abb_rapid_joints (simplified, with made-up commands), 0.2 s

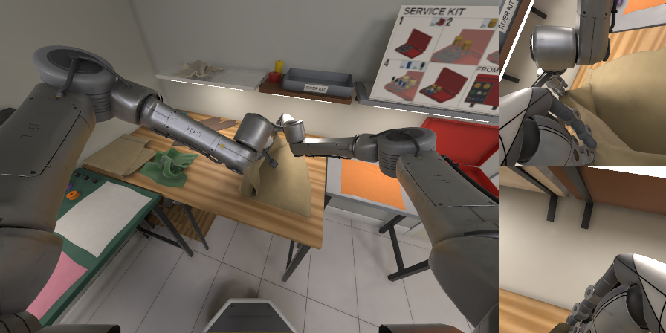R joints 74 40 -96 70 5 -38 135, 898 -140 130, 51 29 -81, 85 -34 41, 0, tips 17 39 133, 25 50 134, 7 50 135, -11 51 132. L joints 98 37 -100 121 43 -72 75, 606 -23 191, 24 32 -92, -80 60 0, 0, tips 19 -52 133, 28 -63 134, 5 -60 136, -11 -57 132. Torso joints 692. Base. Head 0 45. Camera 139 -1 613, 70 0 -71, 0 -100 0
T_ROB_R: MoveAbsJ [73.9,39.6,-95.9,69.5,4.7,-38.5,134.9], v10, fine, tool0;
T_ROB_R: g_MoveTo 0.0;
T_ROB_R: Set_thumb [16.8,39.3,133.4];
T_ROB_R: Set_index [25.1,50.2,134.4];
T_ROB_R: Set_middle [7.2,50.2,134.5];
T_ROB_R: Set_ring [-11.1,51.4,131.6];
T_ROB_L: MoveAbsJ [98.1,36.8,-100.4,120.7,43.3,-71.9,74.9], v10, fine, tool0;
T_ROB_L: g_MoveTo 0.0;
T_ROB_L: Set_thumb [18.8,-51.8,133.0];
T_ROB_L: Set_index [27.6,-63.4,134.5];
T_ROB_L: Set_middle [4.6,-59.7,135.7];
T_ROB_L: Set_ring [-11.1,-56.8,131.6];
Set_torso [692.1];
Set_base [0.0,0.0,0.0];
Set_head [0.0,45.0];

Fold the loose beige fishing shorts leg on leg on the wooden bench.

T_ROB_R: MoveAbsJ [73.0,41.0,-95.2,69.8,4.2,-36.4,135.2], v60, fine, tool0;
T_ROB_R: Set_thumb [21.7,80.1,111.4];
T_ROB_R: Set_index [17.7,28.1,121.9];
T_ROB_R: Set_middle [5.2,39.2,127.9];
T_ROB_R: Set_ring [-11.1,51.7,131.6];
T_ROB_L: MoveAbsJ [98.1,33.1,-100.9,119.2,42.6,-74.0,76.3], v150, fine, tool0;
T_ROB_L: Set_thumb [23.5,-89.1,109.4];
T_ROB_L: Set_index [21.8,-42.6,124.9];
T_ROB_L: Set_middle [5.5,-44.8,128.6];
Set_base [-0.1,-0.1,0.0];
Set_head [0.0,45.1];
